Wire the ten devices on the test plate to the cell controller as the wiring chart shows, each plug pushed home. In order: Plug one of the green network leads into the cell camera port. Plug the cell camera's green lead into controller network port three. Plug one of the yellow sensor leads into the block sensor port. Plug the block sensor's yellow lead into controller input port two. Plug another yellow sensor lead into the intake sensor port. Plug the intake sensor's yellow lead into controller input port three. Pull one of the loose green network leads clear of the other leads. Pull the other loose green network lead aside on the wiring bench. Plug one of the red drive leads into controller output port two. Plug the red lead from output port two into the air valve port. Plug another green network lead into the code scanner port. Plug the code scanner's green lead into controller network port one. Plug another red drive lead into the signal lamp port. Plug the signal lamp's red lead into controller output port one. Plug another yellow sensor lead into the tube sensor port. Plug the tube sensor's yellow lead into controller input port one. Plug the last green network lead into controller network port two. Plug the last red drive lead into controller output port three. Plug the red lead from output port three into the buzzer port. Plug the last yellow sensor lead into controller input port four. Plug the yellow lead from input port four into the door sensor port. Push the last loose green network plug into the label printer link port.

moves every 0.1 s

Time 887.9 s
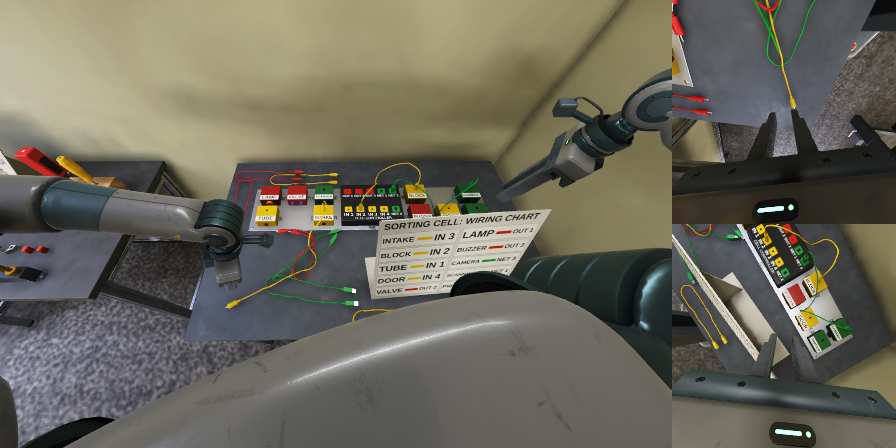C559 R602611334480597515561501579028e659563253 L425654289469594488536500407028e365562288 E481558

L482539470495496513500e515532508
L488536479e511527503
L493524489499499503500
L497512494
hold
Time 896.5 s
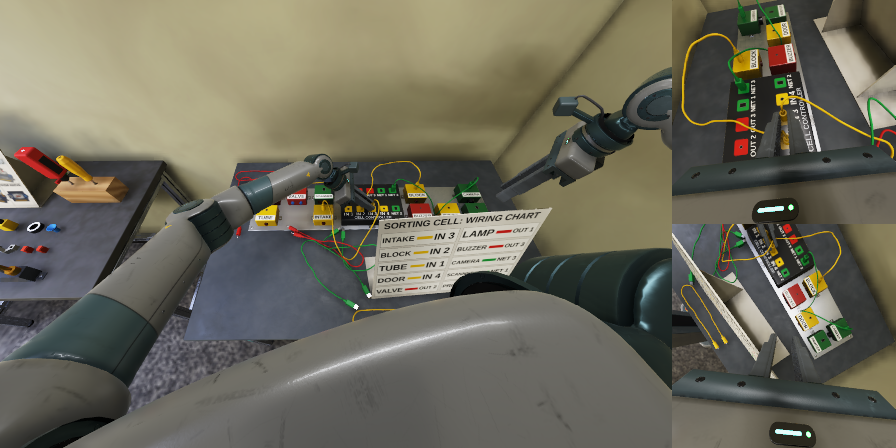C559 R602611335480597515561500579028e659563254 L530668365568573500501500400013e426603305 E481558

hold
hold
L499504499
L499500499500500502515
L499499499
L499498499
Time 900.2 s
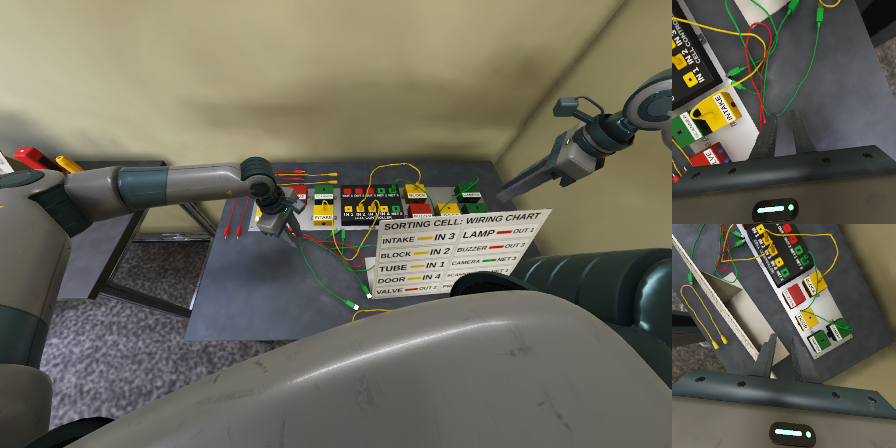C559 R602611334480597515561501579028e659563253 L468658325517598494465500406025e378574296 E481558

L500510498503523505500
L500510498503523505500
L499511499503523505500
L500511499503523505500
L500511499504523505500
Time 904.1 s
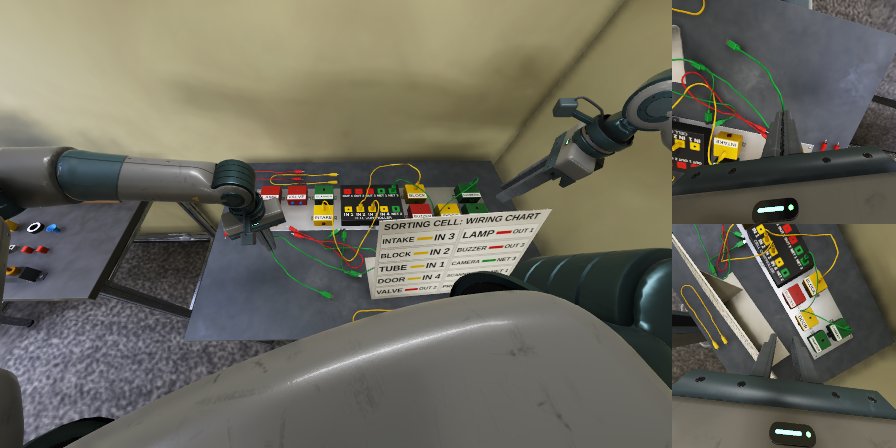C559 R602611334480597515561501579028e659563253 L449647314501600500408501462003e370557293 E481558

L458486478500504501500e465485468
L458489477500504500500e465488464
L457490477500504500500e467488462
L457491477499503500500
L457491477499503500500
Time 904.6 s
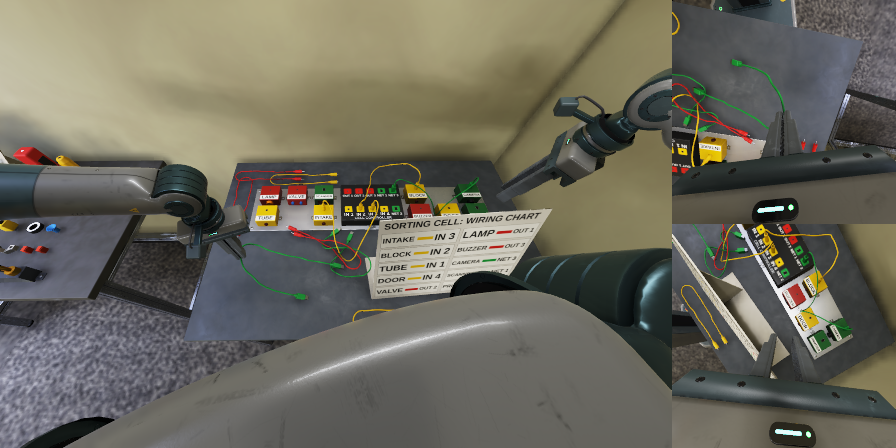C559 R602611334480597515561501579028e659563253 L432642305501600500406501467003e354551277 E481558

L456492477500503501500
L456491478500504501500
L457492477
L458492478500503500500
L461493480e480494452
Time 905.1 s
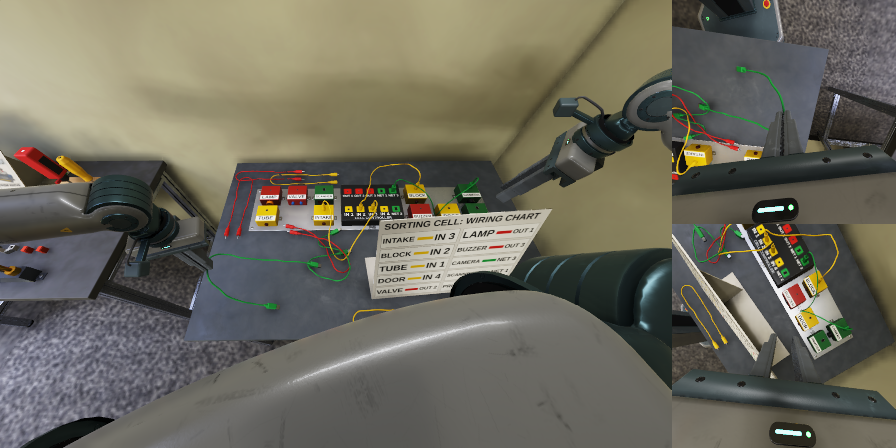C559 R602611334480597515561501579028e659563253 L413639296501600500404501472003e342548256 E481558

Re500500502 L467493482e485493460
L479495488
L489497494
L496500498499500501500
L499500499
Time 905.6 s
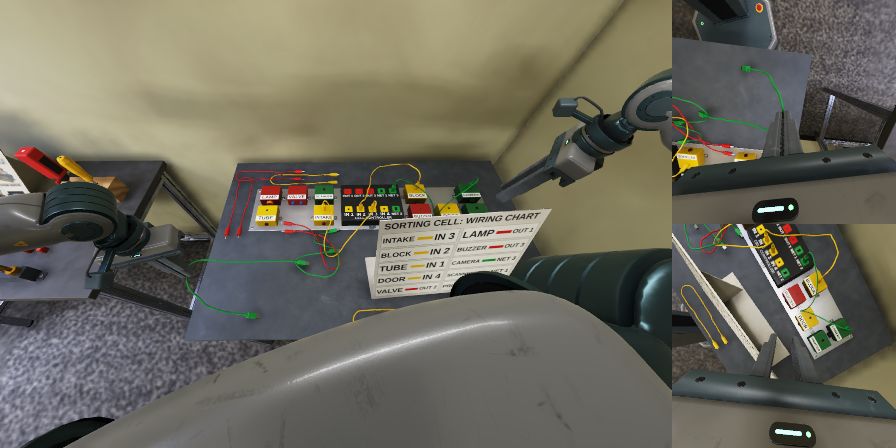C559 R602611335480597515561500579028e659563254 L405637292501600500404501473003e338547245 E481558

hold
hold
hold
hold
hold
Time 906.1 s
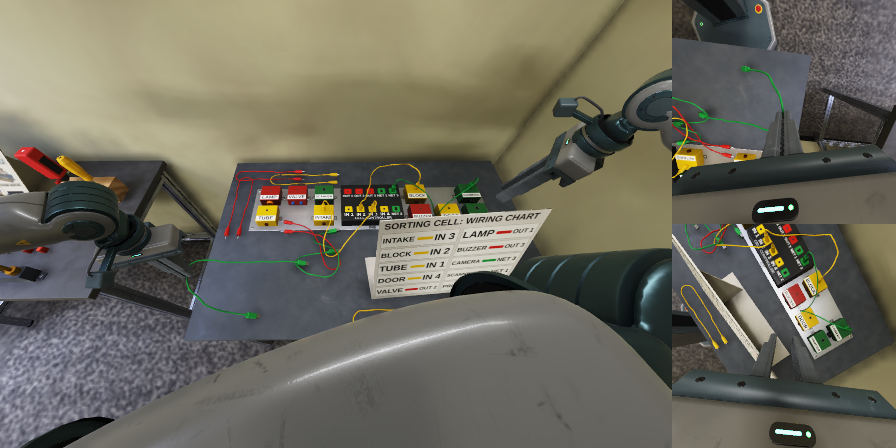C559 R602611334480597515561501579028e659563254 L405637292500600500404500473003e338546245 E481558

hold
hold
hold
L513498501
L528497503
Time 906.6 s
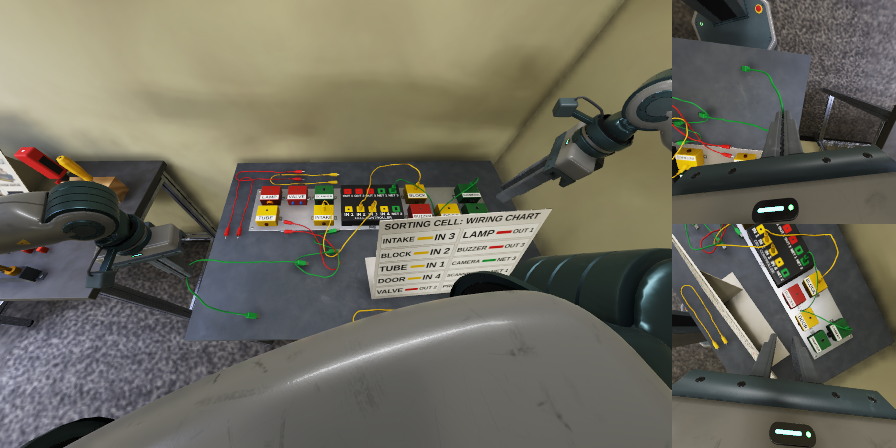C559 R602611334480597515561501579028e659563254 L406637292500600500404500472003e338546246 E481558

L542495505
L548494506500501500500
L551492505e526496553
L552490505e531495554
L551487504501501499500e535493552
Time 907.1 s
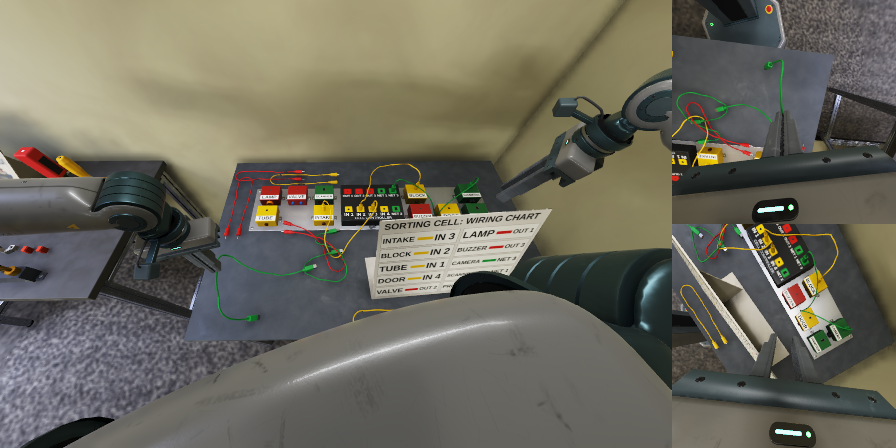C559 R602611334480597515561501579028e659563254 L425634294499600500404499473003e348546267 E481558

L550484504e536490549
L549481504500502499500
L548479504
L546476503
L544472502
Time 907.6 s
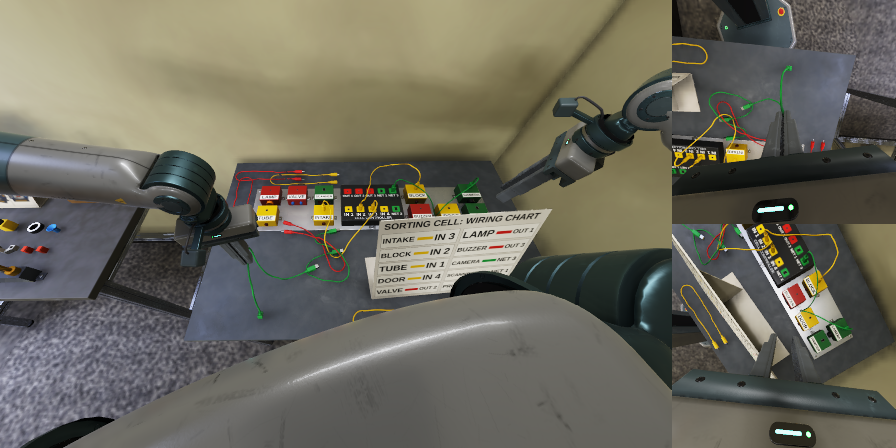C559 R602611334480597515561501579028e659563253 L446627297500600500403500475003e364541287 E481558

L539466500500501499500
L534461498e531469520
L525455496500501500500
L517451494500501500500
L508449492
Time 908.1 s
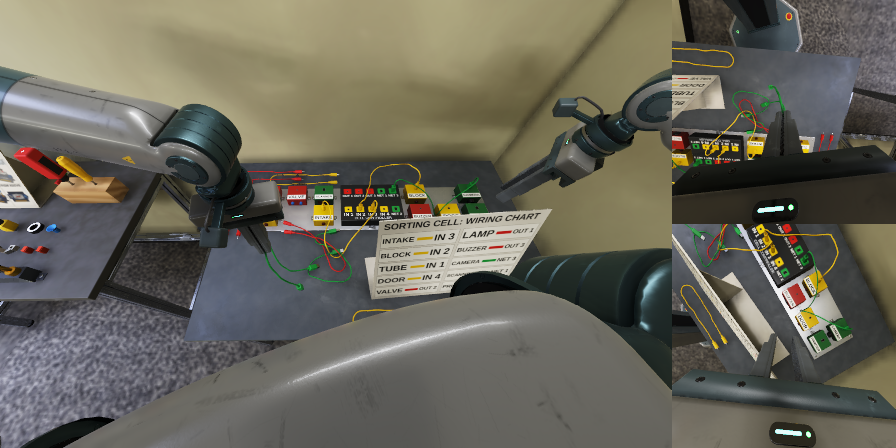C559 R602611334480597515561501579028e659563253 L460610296500600500403500476003e376527295 E481558

L502448489500501499500
L495449488e494464481
L491450487500501500500e491465478
L489454488e490470478
L490461490e491477481
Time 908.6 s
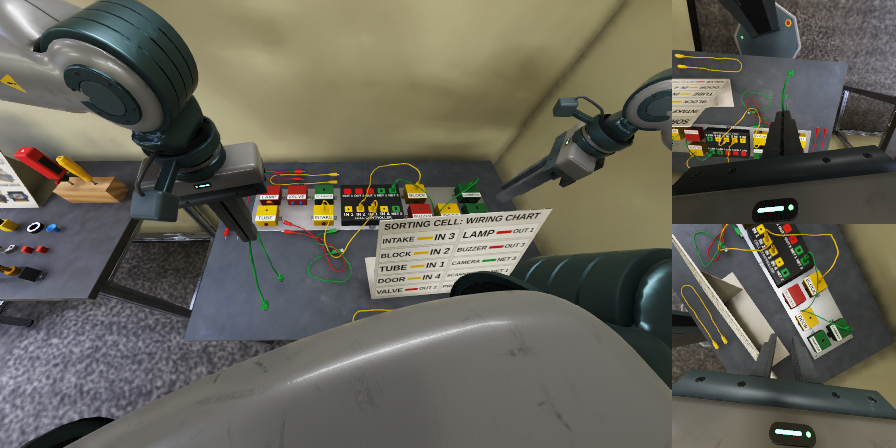C559 R602611334480597515561501579028e659563254 L459588292500600501403501477003e374512288 E481558

L493474493e494486488
L496487496e498493494
hold
hold
hold
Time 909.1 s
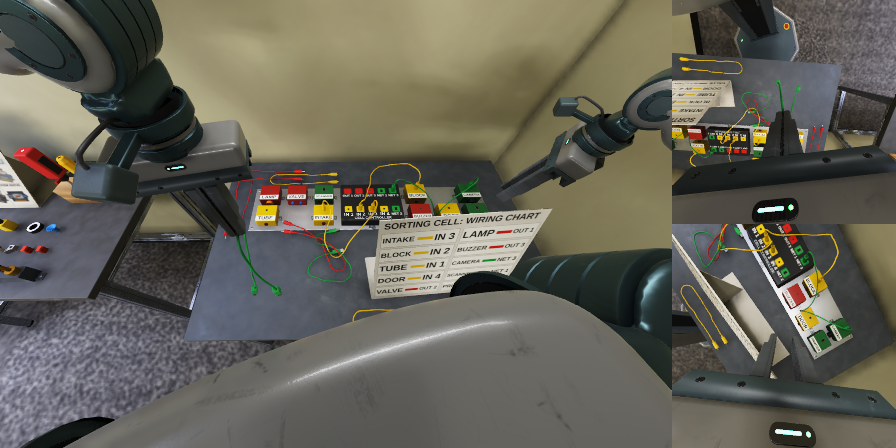C559 R602611334480597515561501579028e659563254 L457582291500600500403500477003e373508284 E481558

hold
hold
hold
hold
hold
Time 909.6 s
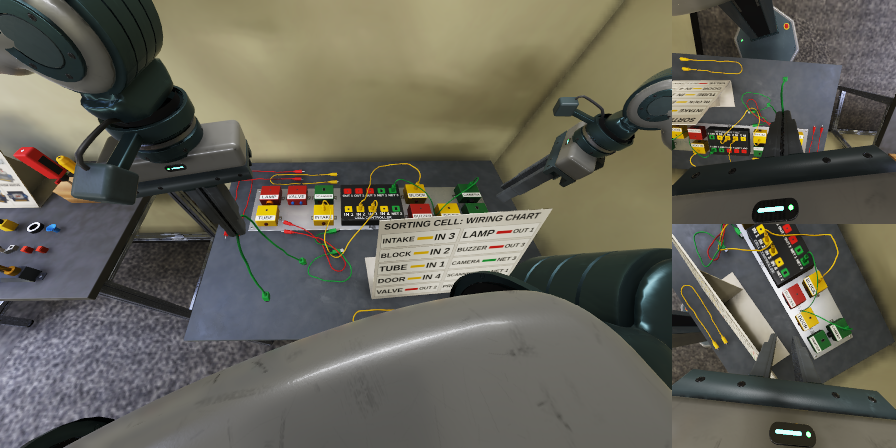C559 R602611334480597515561501579028e659563254 L457582291500600500403500477003e373508285 E481558

hold
hold
hold
hold
hold
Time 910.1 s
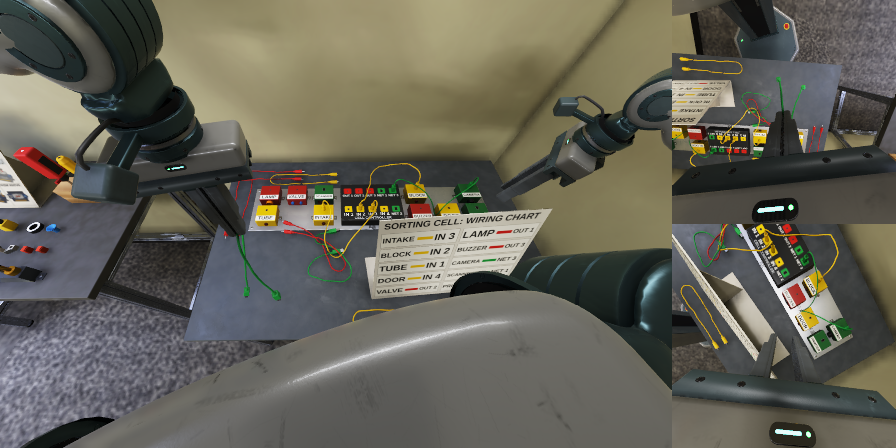C559 R602611334480597515561501579028e659563254 L457582291500600500403500477003e373508284 E481558

hold
hold
hold
hold
hold
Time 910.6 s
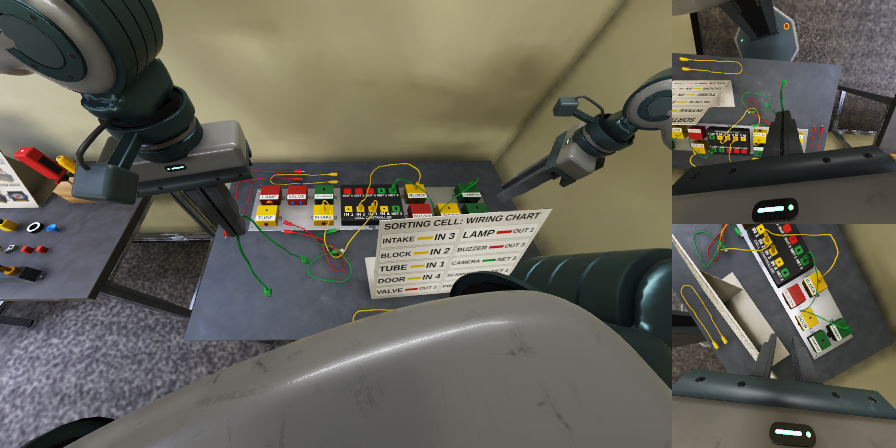C559 R602611334480597515561501579028e659563254 L457582291500600500403500477003e373508285 E481558

hold
hold
hold
hold
hold
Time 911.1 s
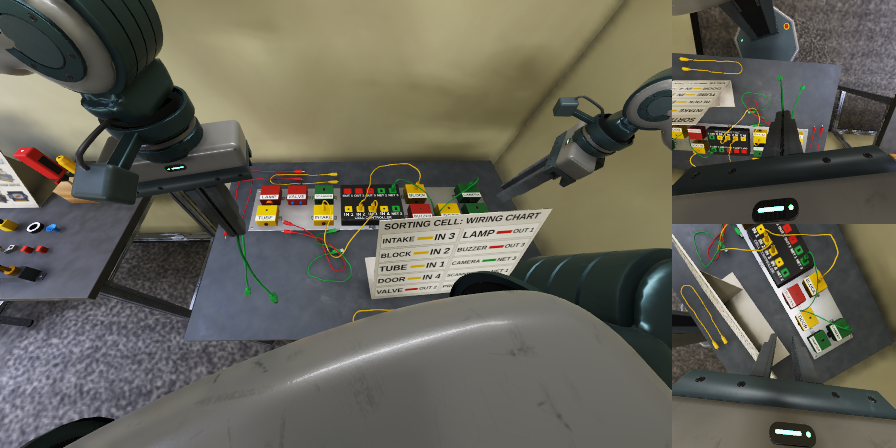C559 R602611334480597515561501579028e659563254 L457582291500600500403500477003e373508284 E481558

hold
hold
hold
hold
hold
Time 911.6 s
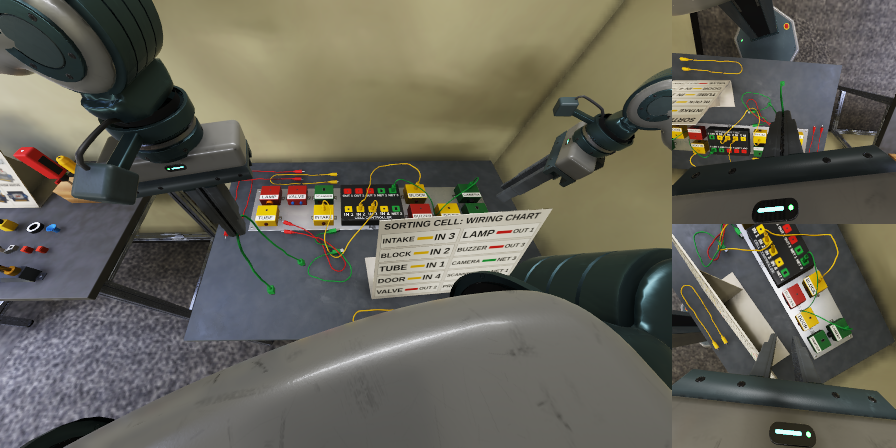C559 R602611334480597515561501579028e659563254 L457582291500600500403500477003e373508284 E481558

hold
hold
hold
hold
hold
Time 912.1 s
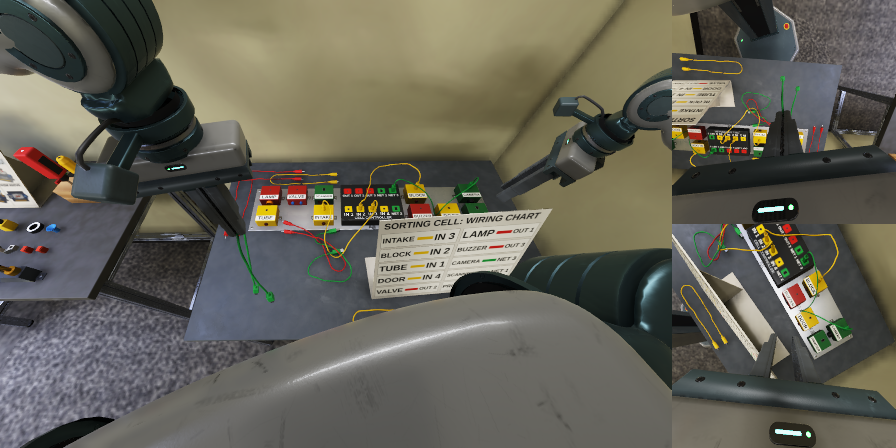C559 R602611334480597515561501579028e659563254 L457582291500600500403500477003e373508284 E481558

hold
hold
hold
hold
hold
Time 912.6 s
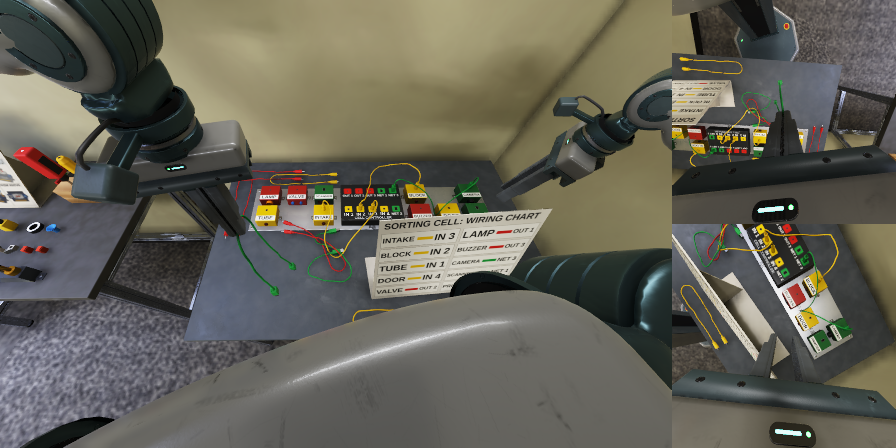C559 R602611334480597515561501579028e659563254 L457582291500600500403500477003e373508284 E481558

hold
hold
hold
hold
hold
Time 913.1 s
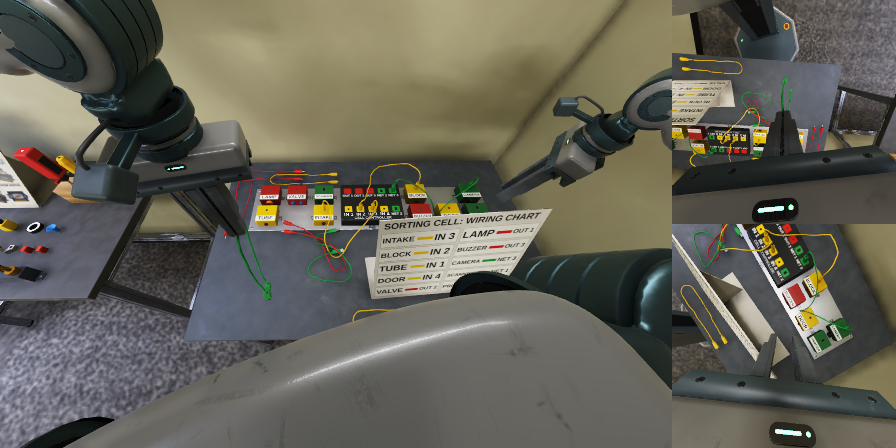C559 R602611334480597515561501579028e659563254 L457582291500600500403500477003e373508284 E481558

hold
hold
hold
hold
hold
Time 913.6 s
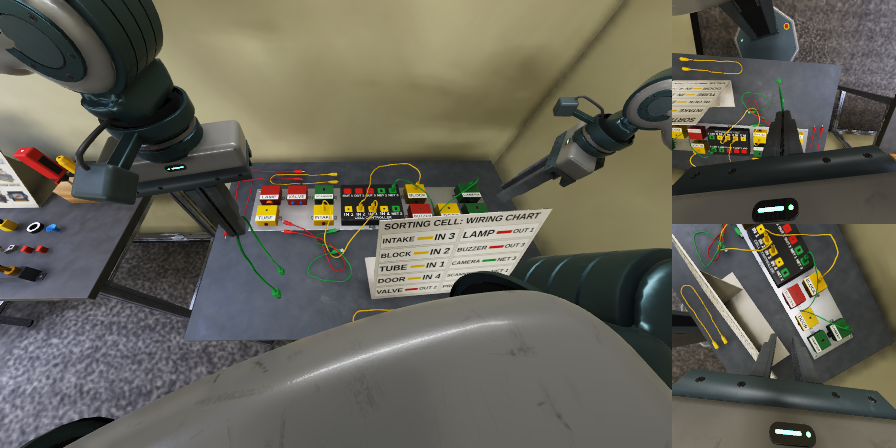C559 R602611334480597515561501579028e659563254 L457582291500600500403500477003e373508284 E481558

L503512495498501499500
L507525490496501499500
L509539486492502498500
L507546485488503497500e503540520
L500550484485503497500e494549515
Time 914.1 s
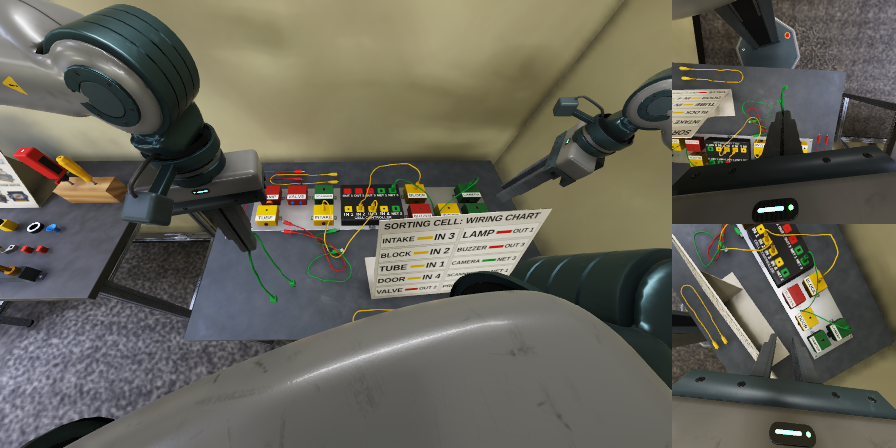C559 R602611334480597515561501579028e659563254 L460593288502600492402500479003e374517290 E481558

L491550484484503496500e488552506
L481547485484503497500e478554497
L472543488484503497500e474549488
L464538490488503498500e469540479
L458534492493502499500
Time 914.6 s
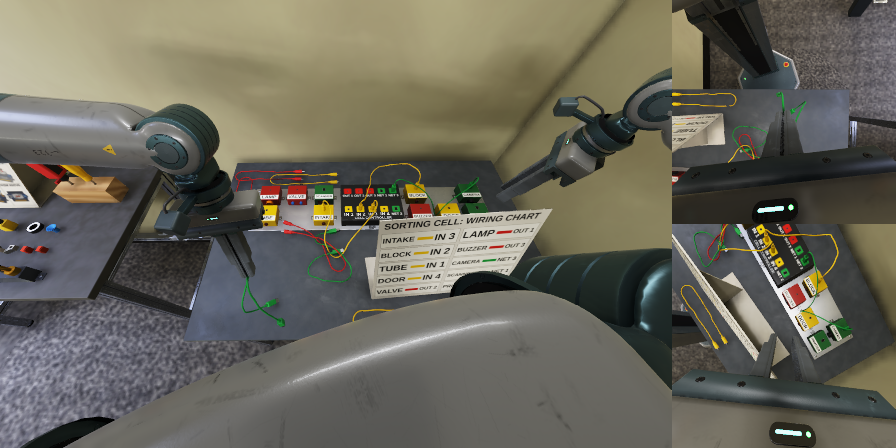C559 R602611334480597515561501579028e659563253 L452613282506595468401501484003e365539288 E481558

L455531493
L454529494
L454530494
L455532495e472518463
L457534496e477518465
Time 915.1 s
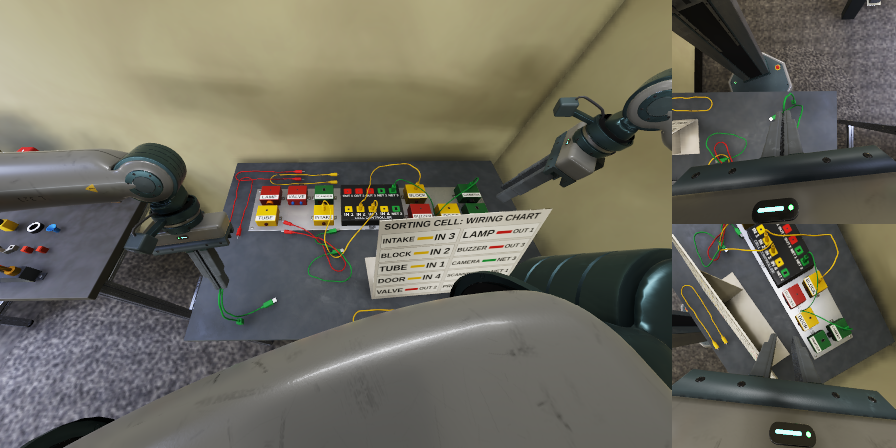C559 R602611334480597515561501579028e659564253 L433627280506594466401501485003e351549272 E481558

L458536496e479516466
L460537496
L461539496
L463540497
L465542497
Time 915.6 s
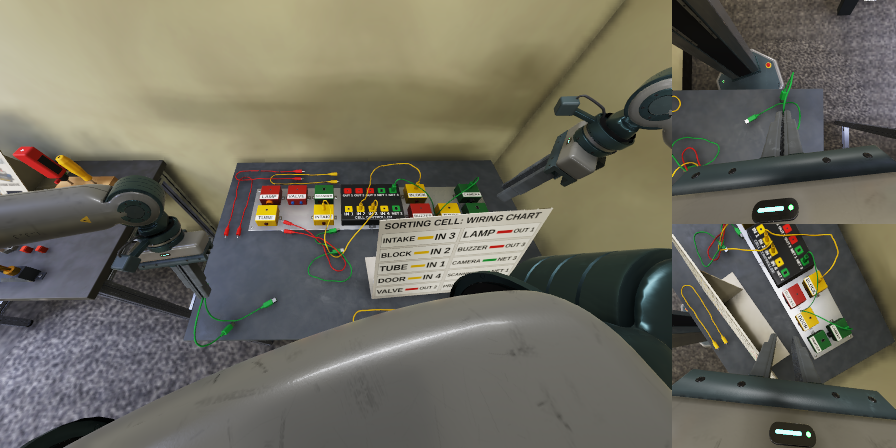C559 R602611334480597515561501579028e659563254 L416643279506594466401501485003e343556258 E481558

L467544497
L468545497
L470546497e496516485
L471546497
L474548498
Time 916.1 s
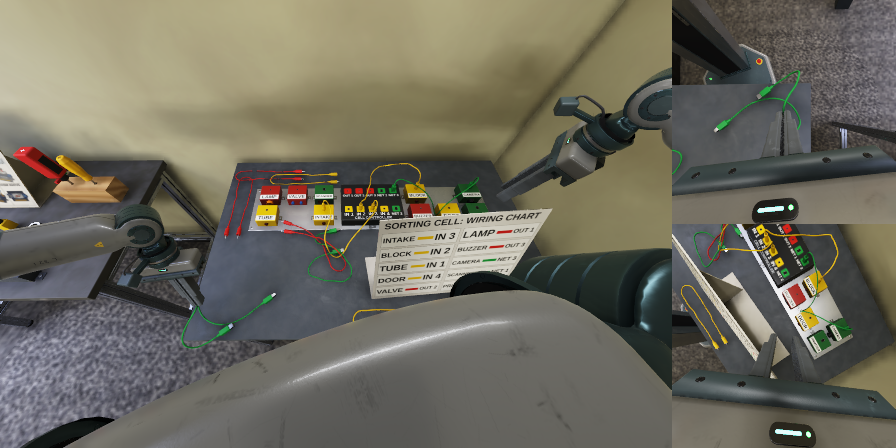C559 R602611334480597515561501579028e659563254 L403662279506594466401501485003e341565250 E481558

L477548498
L482542498
L487534498
L492521499
L496510499500500500526
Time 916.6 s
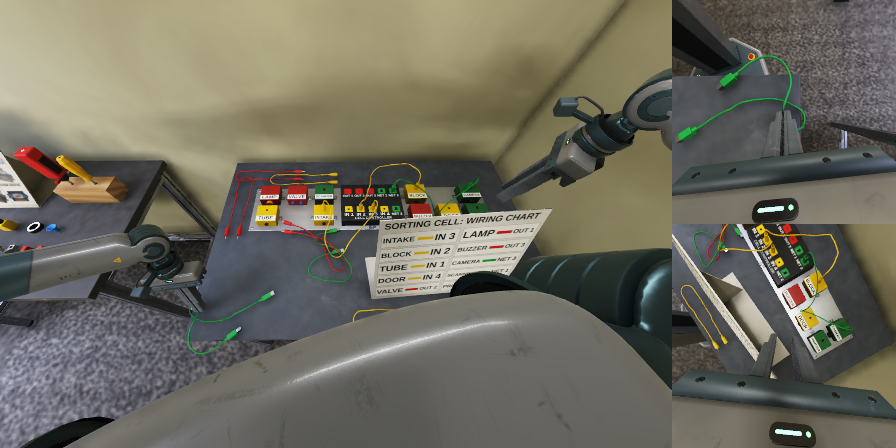C559 R602611334480597515561501579028e660563254 L396679278506594466401500485002e341573248 E481558

hold
hold
hold
L500499499
hold
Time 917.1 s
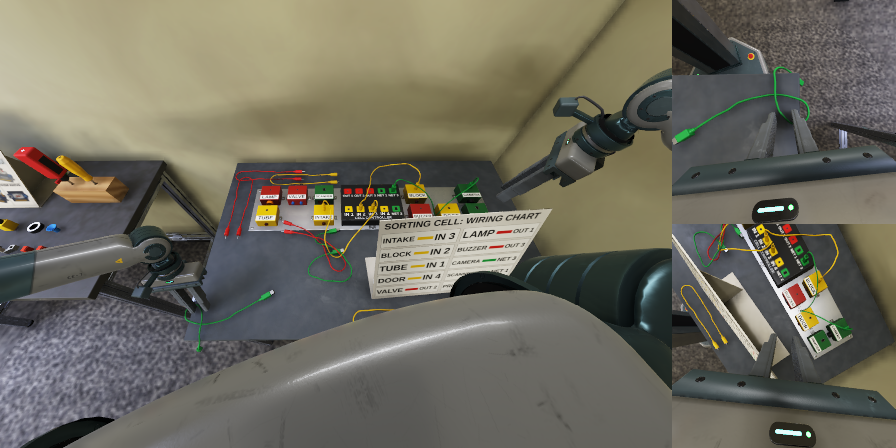C559 R602611334480597515561501579028e659563254 L395680278506594466401500485028e341573249 E481558

hold
hold
hold
hold
hold
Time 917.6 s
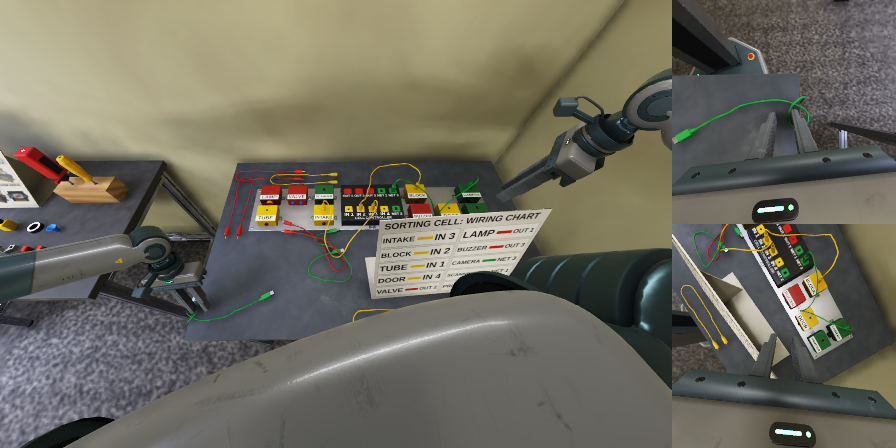C559 R602611334480597515561501579028e659563254 L395680278506594466401500485029e341573248 E481558

hold
hold
hold
hold
hold
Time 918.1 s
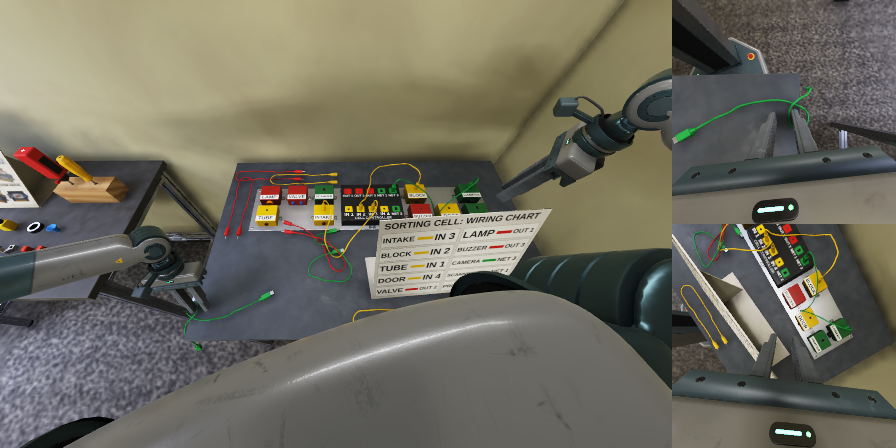C559 R602611334480597515561501579028e659563254 L395680278506594466401500485029e341573248 E481558

hold
hold
hold
hold
hold
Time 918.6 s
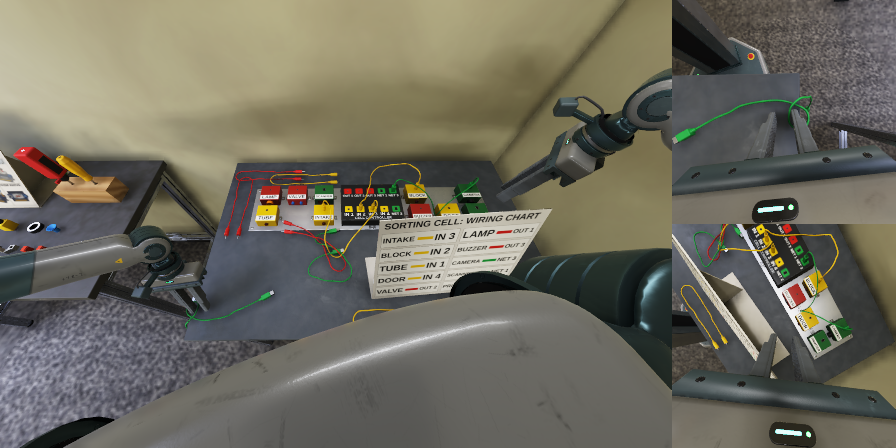C559 R602611334480597515561501579028e659563254 L395680278506594466401500485029e341573249 E481558

hold
hold
hold
hold
hold
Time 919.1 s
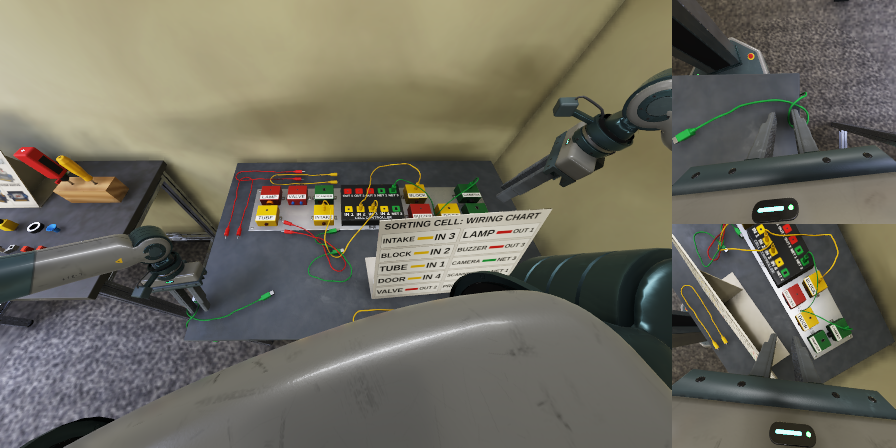C559 R602611334480597515561501579028e659563254 L395680278506594466401500485029e341573249 E481558

hold
hold
hold
hold
hold
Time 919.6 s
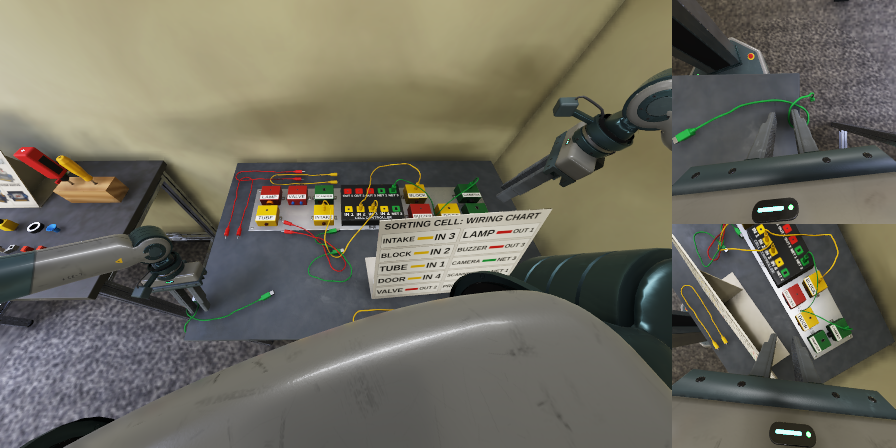C559 R602611334480597515561501579028e659563254 L395680278506594466401500485029e341573249 E481558

hold
hold
hold
hold
hold
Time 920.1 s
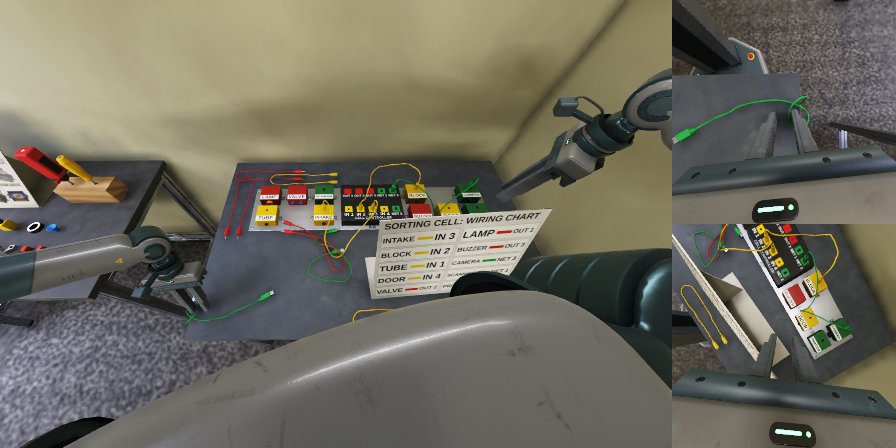C559 R602611334480597515561501579028e659563254 L395680278506594466401500485029e341573249 E481558

hold
hold
hold
hold
hold
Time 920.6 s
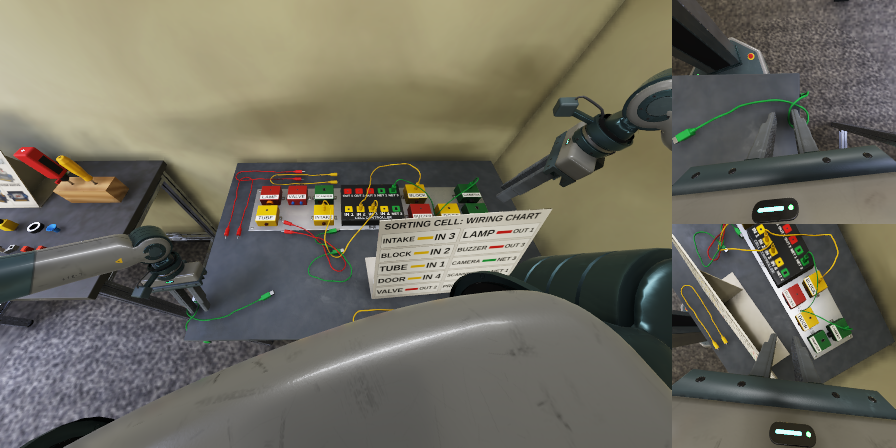C559 R602611334480597515561501579028e659563254 L395680278506594466401500485029e341573249 E481558

hold
hold
hold
hold
hold
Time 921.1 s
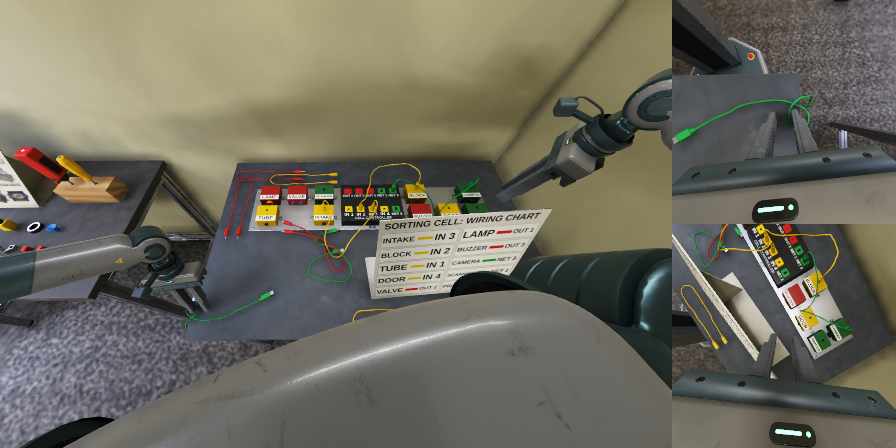C559 R602611334480597515561501579028e659563254 L395680278506594466401500485029e341573249 E481558

hold
hold
hold
hold
hold
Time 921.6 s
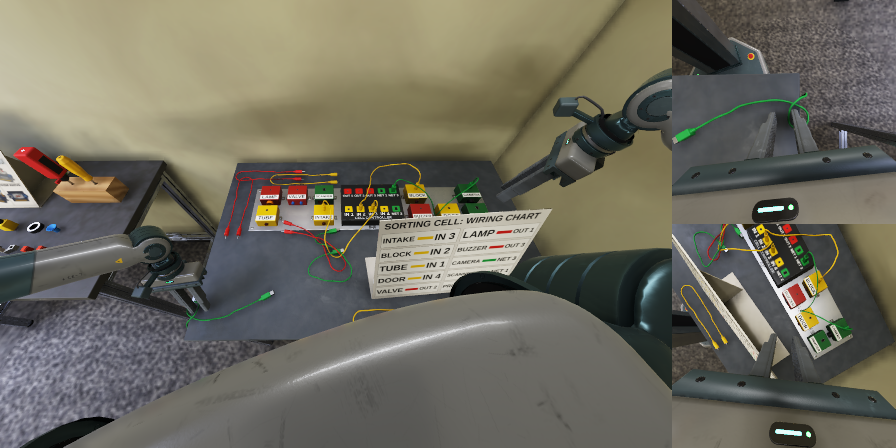C559 R602611334480597515561501579028e659563254 L395680278506594466401500485029e341573249 E481558

hold
hold
hold
hold
hold
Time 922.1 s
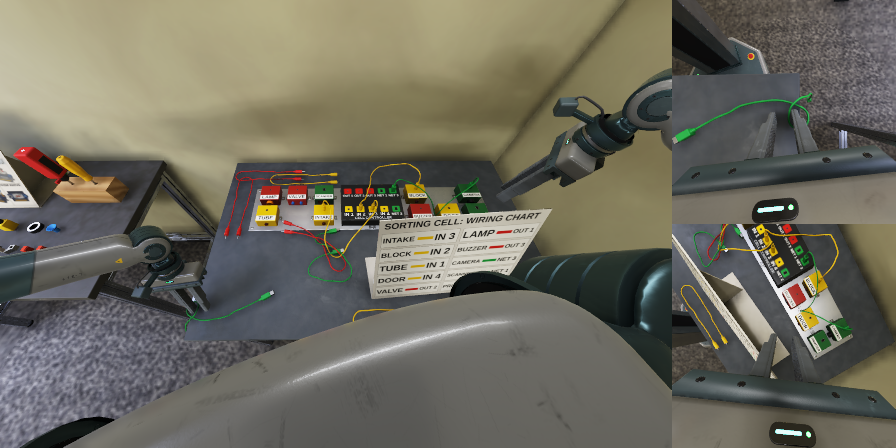C559 R602611334480597515561501579028e659563254 L395680278506594466401500485029e341573249 E481558

hold
hold
hold
hold
hold
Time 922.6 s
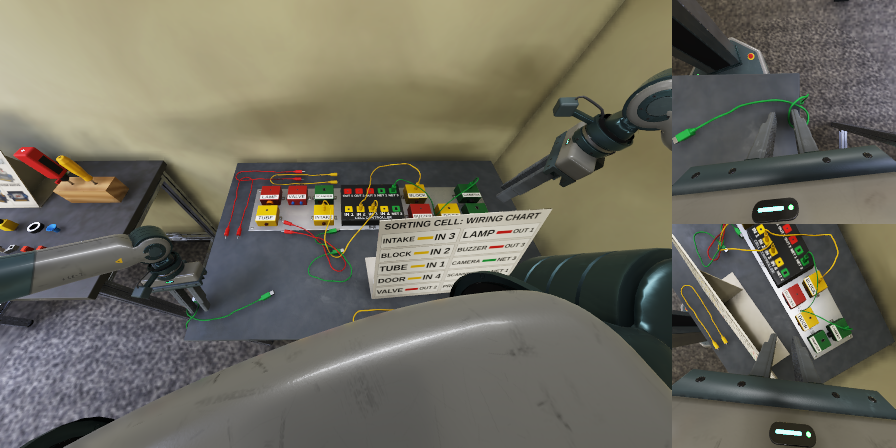C559 R602611334480597515561501579028e659563254 L395680278506594466401500485029e341573249 E481558

hold
hold
hold
hold
hold
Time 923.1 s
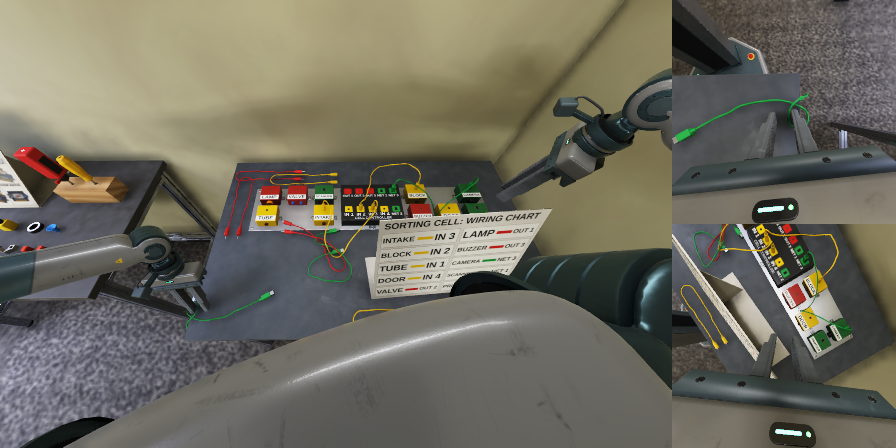C559 R602611334480597515561501579028e659563254 L395680278506594466401500485029e341573249 E481558

hold
hold
hold
hold
hold
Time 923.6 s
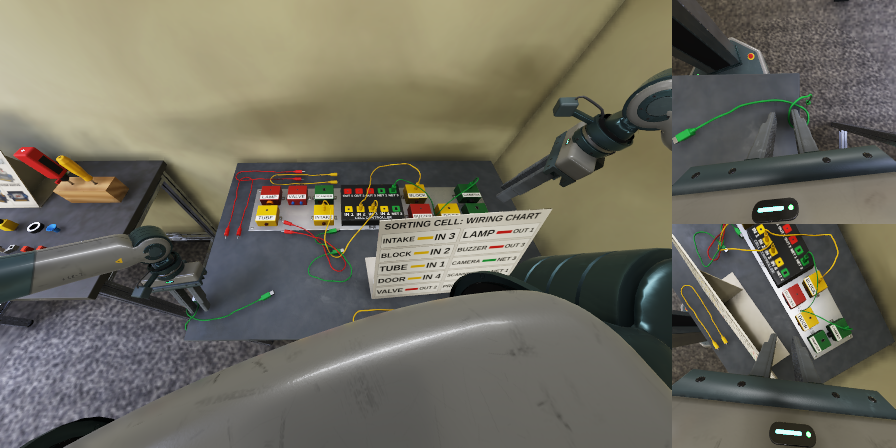C559 R602611334480597515561501579028e659563254 L395680278506594466401500485029e341573249 E481558

hold
hold
hold
hold
hold
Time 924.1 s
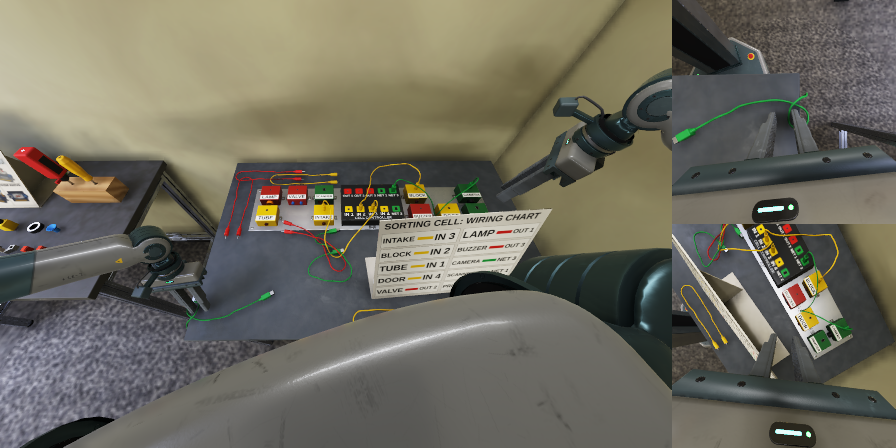C559 R602611334480597515561501579028e659563254 L395680278506594466401500485029e341573249 E481558

hold
hold
hold
hold
hold
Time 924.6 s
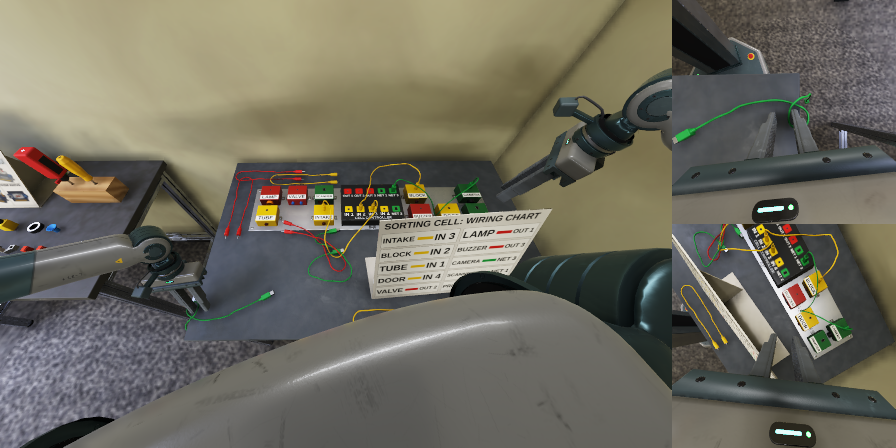C559 R602611334480597515561501579028e659563254 L395680278506594466401500485029e341573249 E481558

hold
hold
hold
hold
hold
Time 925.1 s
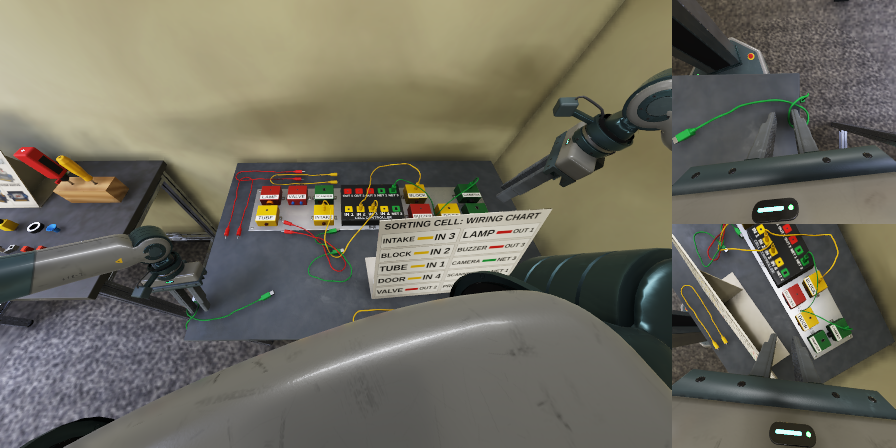C559 R602611334480597515561501579028e659563254 L395680278506594466401500485029e341573249 E481558

hold
hold
hold
hold
hold
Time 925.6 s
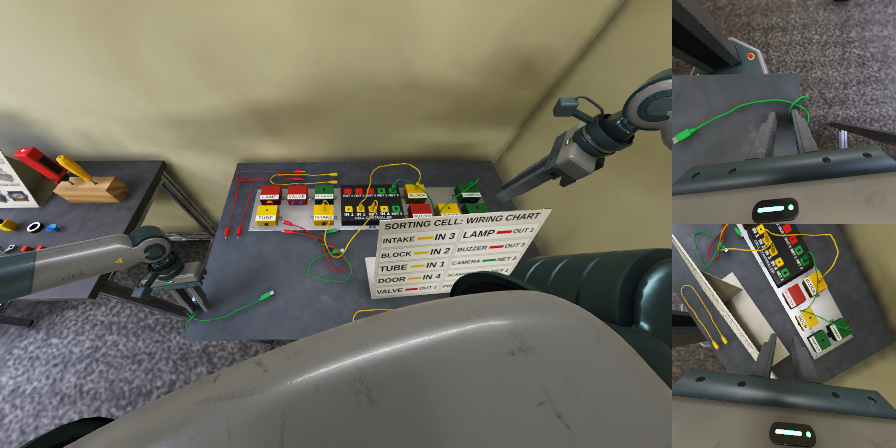C559 R602611334480597515561501579028e659563254 L395680278506594466401500485029e341573249 E481558

hold
hold
hold
hold
hold
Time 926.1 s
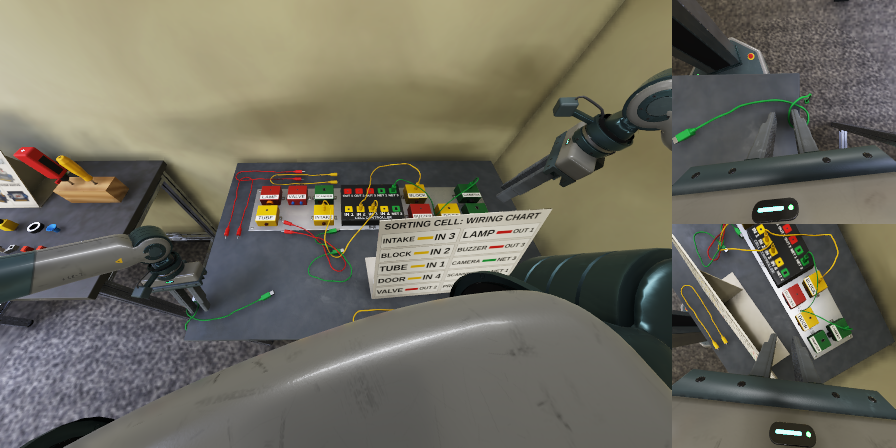C559 R602611334480597515561501579028e659563254 L395680278506594466401500485029e341573249 E481558

hold
hold
hold
hold
hold
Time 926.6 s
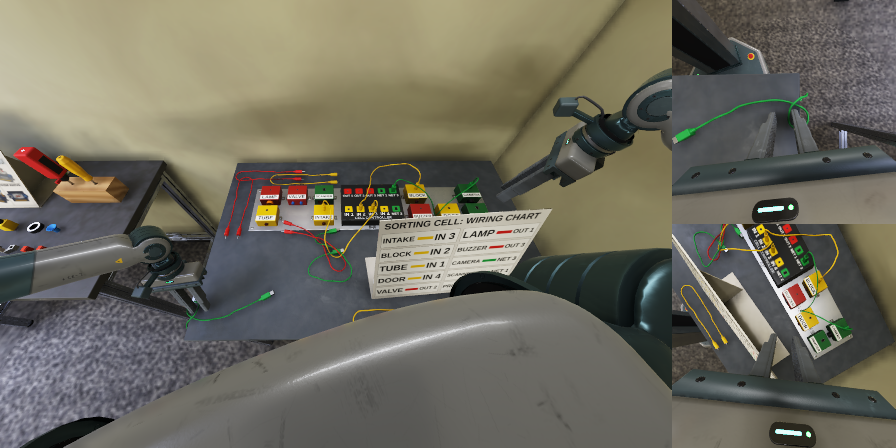C559 R602611334480597515561501579028e659563254 L395680278506594466401500485029e341573249 E481558

hold
hold
hold
hold
hold
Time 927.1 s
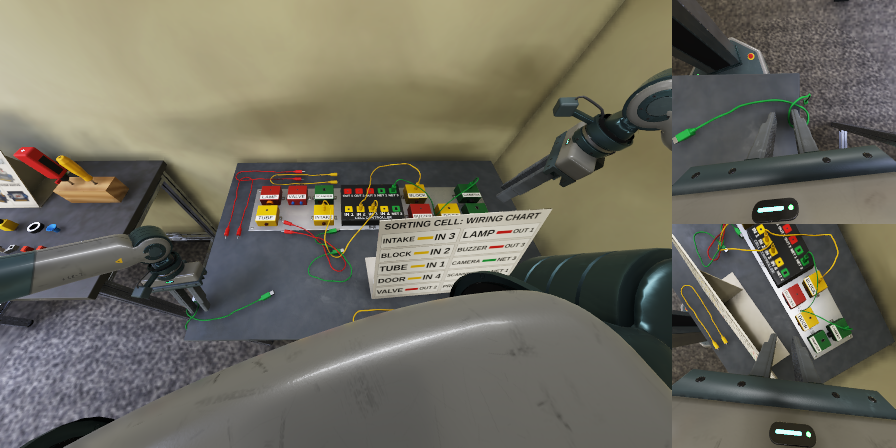C559 R602611334480597515561501579028e659563254 L395680278506594466401500485029e341573249 E481558

L497502500508500501500
L496504500514500502500
L496503499513500502500
hold
hold
